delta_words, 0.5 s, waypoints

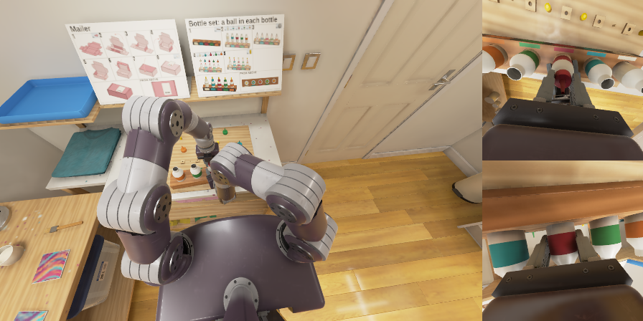R -142 723 415, -38 48 79, -90 0 -44, 49. L -142 660 415, 0 100 0, 99 0 13, 32. Base. Camera 806, 0 84 54, 100 0 0

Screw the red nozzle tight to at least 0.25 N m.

R right 0 tipaway 0 close 9 L right 0 cw 1 open 15 B500500500
